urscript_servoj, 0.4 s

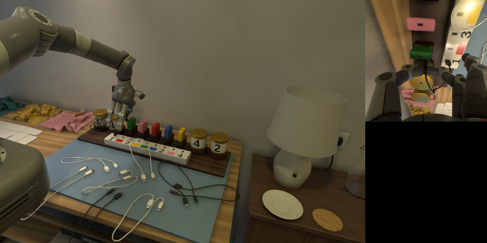R joints -34 78 -49 56 -97 -73 5, 785 189 136, 8 12 -99, -100 -1 -9, 3, tips 0 -16 158, 30 94 177, 0 11 161, -30 94 176. Torso joints 975. Base. Camera -70 -422 627, 84 30 -45, 35 -93 4
servoj([-0.5898, 1.3645, -0.8560, 0.9849, -1.6852, -1.2683, 0.0935])
rq_move(250)
set_thumb([0.000, -0.016, 0.158])
set_index([0.030, 0.094, 0.177])
set_middle([0.000, 0.011, 0.161])
set_ring([-0.030, 0.094, 0.176])
set_torso([0.975])
set_base([0.000, 0.000, 0.0000])

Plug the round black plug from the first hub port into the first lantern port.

servoj([-0.5874, 1.3624, -0.8570, 0.9920, -1.6856, -1.2676, 0.0854])
rq_move(255)
set_thumb([0.000, -0.006, 0.152])
set_middle([0.000, -0.004, 0.152])
set_base([0.000, 0.000, -0.0001])
